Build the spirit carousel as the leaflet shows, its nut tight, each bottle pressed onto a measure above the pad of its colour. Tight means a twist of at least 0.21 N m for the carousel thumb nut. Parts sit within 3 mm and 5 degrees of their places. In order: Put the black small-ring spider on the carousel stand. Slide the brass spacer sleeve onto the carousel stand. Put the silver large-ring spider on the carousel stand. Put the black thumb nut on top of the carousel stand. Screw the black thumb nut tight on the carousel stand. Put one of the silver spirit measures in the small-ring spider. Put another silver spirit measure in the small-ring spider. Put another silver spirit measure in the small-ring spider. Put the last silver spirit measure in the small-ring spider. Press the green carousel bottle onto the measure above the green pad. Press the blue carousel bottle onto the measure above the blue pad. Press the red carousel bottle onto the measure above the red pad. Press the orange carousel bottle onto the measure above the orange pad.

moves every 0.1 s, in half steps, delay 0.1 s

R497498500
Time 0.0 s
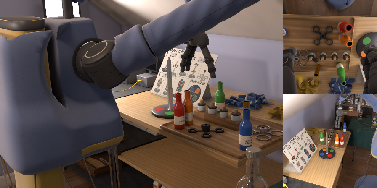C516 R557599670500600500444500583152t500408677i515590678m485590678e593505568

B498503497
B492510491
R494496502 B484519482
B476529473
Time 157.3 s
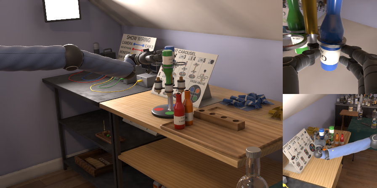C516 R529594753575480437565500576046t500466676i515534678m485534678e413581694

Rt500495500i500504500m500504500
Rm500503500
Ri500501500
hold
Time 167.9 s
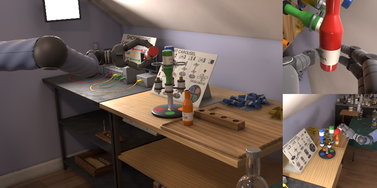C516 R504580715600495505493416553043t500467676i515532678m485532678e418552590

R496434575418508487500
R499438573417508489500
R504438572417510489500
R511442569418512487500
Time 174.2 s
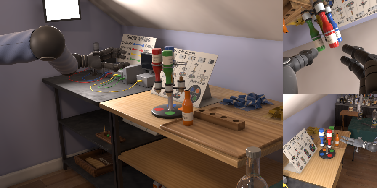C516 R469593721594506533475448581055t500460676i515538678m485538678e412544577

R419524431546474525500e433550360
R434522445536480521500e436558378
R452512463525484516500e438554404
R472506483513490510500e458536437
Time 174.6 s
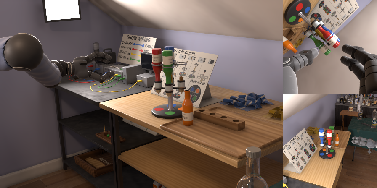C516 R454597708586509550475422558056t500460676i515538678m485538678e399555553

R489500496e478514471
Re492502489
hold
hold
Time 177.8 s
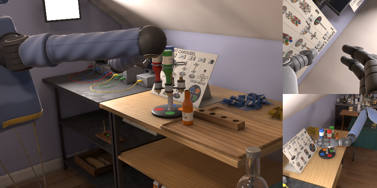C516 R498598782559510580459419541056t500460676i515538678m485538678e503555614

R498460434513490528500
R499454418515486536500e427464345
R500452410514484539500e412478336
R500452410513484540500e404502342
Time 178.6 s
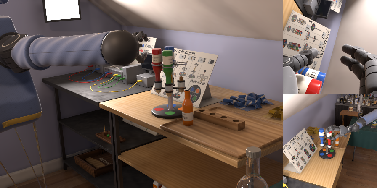C516 R499581749537518591500402519056t500460676i515538678m485538678e471557558

R527466392509486558500
R544474385508488564500t500497500i500503500m500503500
R558488384506490568500m500502500e421568441
R572506389503492568500t500498500i500503500m500503500e444556462
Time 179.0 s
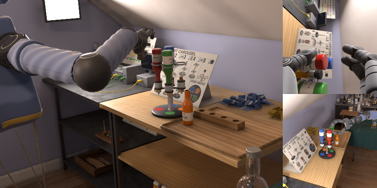C516 R506576727521524595539409514060t500458676i515540678m485540678e452572541

R582524399502494566500m500502500
R585540407499496563500t500497500i500503500m500503500
R583558411497494557500
R580570413494490549500t500497500i500503500m500503500
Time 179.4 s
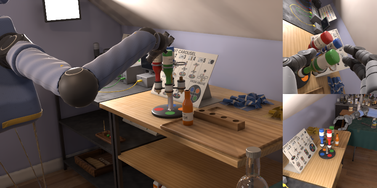C516 R522582706504528596575436515065t500456676i515543678m485543678e447576538

R576584418494486545500
R573592423493484540500t500498500i500503500m500503500
R566600428492482533500i500502500m500502500
R561604432492480529500
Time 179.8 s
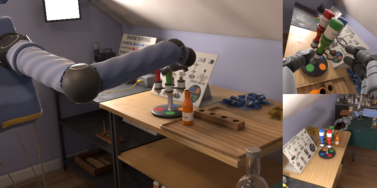C516 R538601689485530594589463526070t500453676i515546678m485546678e453571542

R558610434490478527500
R555614437489478526500e590452577
R553616443488478524500
R546612451487478522500
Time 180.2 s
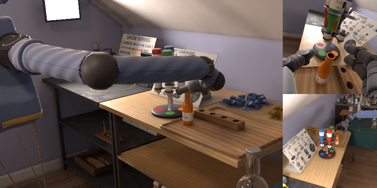C516 R549624675465531589589482541071t500453676i515546678m485546678e470562557

R533612468487480520500
R521596484489484516500
R501570504490488510500
R489542518
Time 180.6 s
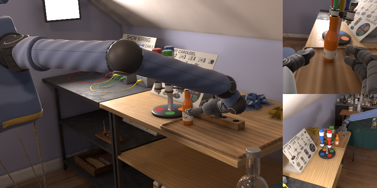C516 R556646669450531581585498553071t500453676i515546678m485546678e485561575

R488516517497496500500
hold
hold
hold
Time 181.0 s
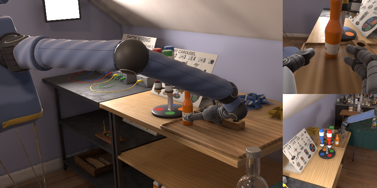C516 R554650671448532579583500555071t500453676i515546678m485546678e487562578

hold
hold
R498496501
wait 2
R494500515
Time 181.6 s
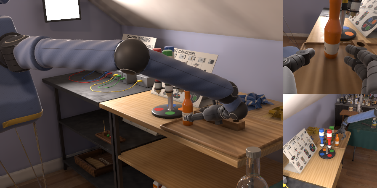C516 R554650671448532579583500555071t500453676i515546678m485546678e487562578

R487504530
R477508540
R473510540500502500500
R473510538
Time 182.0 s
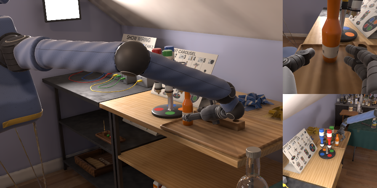C516 R551652679448532579583500555071t500453676i515546678m485546678e487565577

R476510531t500504500i500496500m500496500
R484504519t500512500i500488500m500488500
Ri500488500m500488500
R496496501t500511500i500488500m500488500
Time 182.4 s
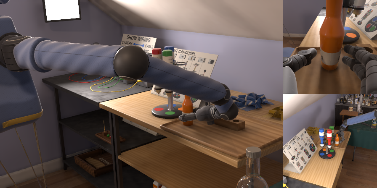C516 R548654683448532579584500555053t500462676i515537678m485537678e486567576

Rt500503500i500498500m500498500
Rt500508498i500494498m500495498
Rt500514496i500489497m500490497
R498488501t500515496i500487497m500488497
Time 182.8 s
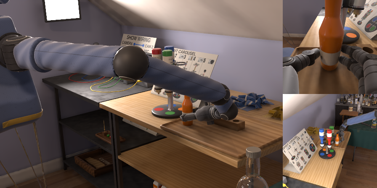C516 R548654683448532579584500555043t500467676i515533678m485533677e486567576

R498478501t500516496i500486497m500487498
R497466500e499484498
R497464500t500515496
R497470500t500514496i500488497m500489497
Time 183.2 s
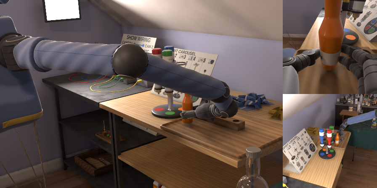C516 R548649683448532579584500554042t500468676i515533678m485532678e485564574

Rm500490497
Rt500513497i500489498m500491498
Rt500512497
R498492501502498499500i500490498
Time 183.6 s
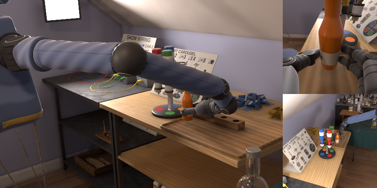C516 R548648683448532579584500555043t500467676i515533678m485532678e485563574

R499472506508496491500
R501448512518490481500t500511497m500492498
R504424519535482464500
R510412527549476449500i500491498
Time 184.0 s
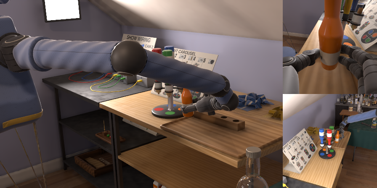C516 R549639685447529580578481559043t500467676i515533678m485532678e484561574

R511410532559476441500
R512412533563476441500
R512416533563478441500
R512414536565480439500
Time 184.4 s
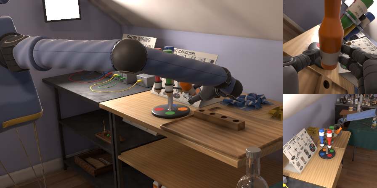C516 R552621692442518580547428551043t500467676i515533678m485532678e485562576

R509414538564484442500
R509416538565486447500
R508416541565486449500
R509416546565488449500e522562536
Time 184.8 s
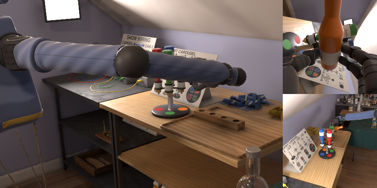C516 R554604700438506578507401514043t500467676i515533678m485532678e488569579

R508414551566490451500e524560542
R507412552568492454500
R503414555571492455500
R503416555573494453500
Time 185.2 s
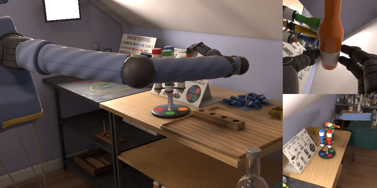C516 R556586710432493573473410466043t500467676i515533678m485532678e493580588

R499418558576498455500
R494422559579500456500
R487428560582504459500
R481430559581508462500
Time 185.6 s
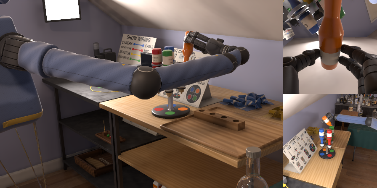C516 R556570722427478564449455427043t500467676i515533678m485532678e498594603

R470444557572508469500
R459458553558508477500
R457496540536504488500
R464534522516502495500
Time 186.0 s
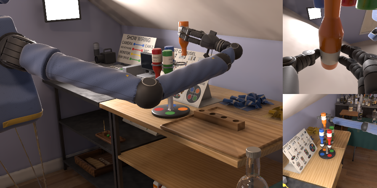C516 R549563732425467557440498420043t500467676i515533678m485532678e498607614

R477568510
R488586504
R495582504
R497564502
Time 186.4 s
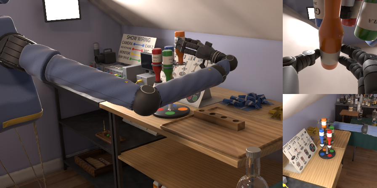C516 R547580733425466557440499420043t500467676i515533678m485532678e496614613

R496536501
hold
R496498501
hold
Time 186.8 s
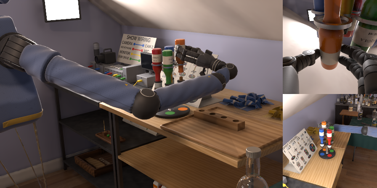C516 R546585733425466556440499420043t500467676i515533678m485532678e495615614

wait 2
R496504501501500502500
R496514498
R497526500501500502500
R497528500t500513496i500489497m500491498
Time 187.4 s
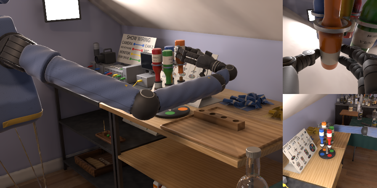C516 R547587733425465556440499420043t500467676i515533678m485532678e495617614

R496532501t500518494i500485496m500487496
R496528501t500519494m500486496
R496526501t500520494i500484496m500485496
R496520501i500483496
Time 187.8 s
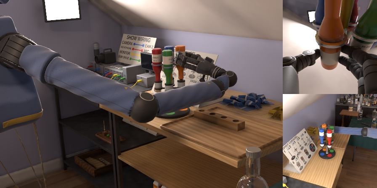C516 R547594733425464556440499420042t500468676i515533678m485531677e494620615

R496510501
hold
R498506501
hold
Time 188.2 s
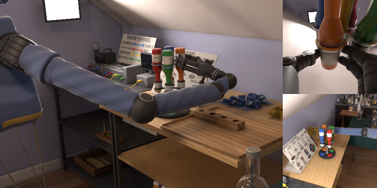C516 R546596733425464556440500420042t500468676i515532678m485531677e494621615

R497504500
R496494501
R496484501t500519494i500484496m500486497
R497482500
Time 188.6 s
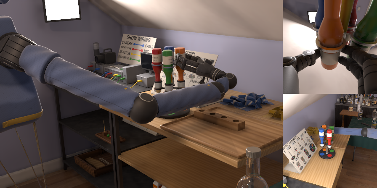C516 R547595733425464556440499420042t500468676i515532678m485531678e494620615

hold
hold
hold
hold
R497502502t500518495i500485496m500487497
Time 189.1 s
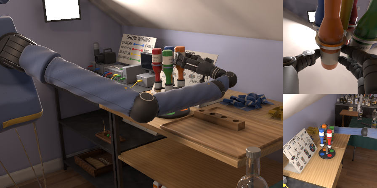C516 R547594733425464556440499420042t500468676i515532678m485531678e494620615

R496506501
R496506501
R497502500t500513496i500489497m500490497
Rt500505499i500496499m500497499
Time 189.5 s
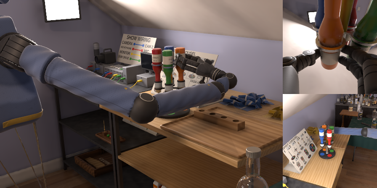C516 R547595733425464556440499420042t500468676i515533678m485531678e494620615

Rt500499500i500501500m500501500
Rt500498500i500502500m500502500
Rt500497500i500503500m500503500
Rt500496500i500504500m500504500
Rt500495500m500505500
hold
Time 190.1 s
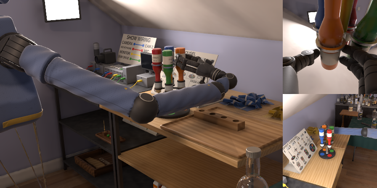C516 R547596733425464556440499420051t500463676i515537678m485536678e494620615

Rm500502500
hold
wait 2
R510492490496500495500
R526488478492500489500
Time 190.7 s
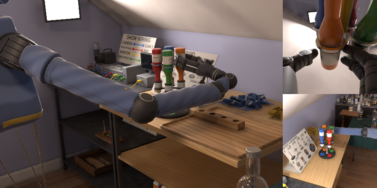C516 R547596733425465556440499420056t500460676i515538678m485538678e494619615

R544482465488500484500
R552476459486500481500
R559464456486500481500
R559454456488498481500e530442543
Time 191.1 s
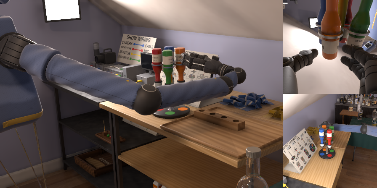C516 R557593725422478559440499420056t500460676i515538678m485538678e499606617

R547458463491498484500e523454540
R532468473492500489500e520462530
R528472477493500490500e516452521
R527474480494498492500e516430515
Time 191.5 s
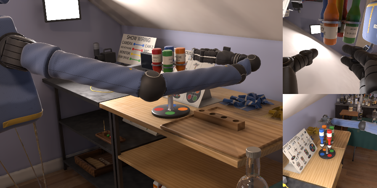C516 R567586718420489560440499420056t500460676i515538678m485538678e503596621

R522476483495500494500e518412504
R517478482495502494500e513416500
R514480482494504492500e508434504
R508486487e507462510
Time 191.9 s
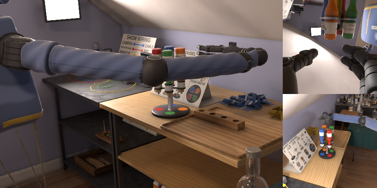C516 R572582714420494559441499420056t500460676i515538678m485538678e505579619

R502492496
hold
hold
hold
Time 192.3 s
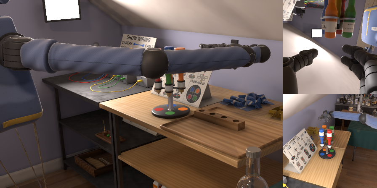C516 R573581712420496560440499420056t500460676i515538678m485538678e505577619

hold
hold
hold
hold
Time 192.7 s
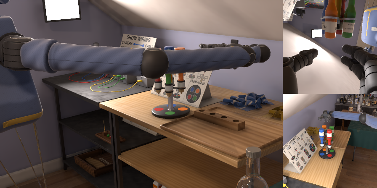C516 R573581712420496560440499420056t500460676i515538678m485538678e505577619

hold
hold
hold
hold
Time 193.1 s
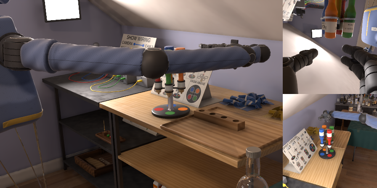C516 R573581713420496560440499420056t500460676i515538678m485538678e505577619

done
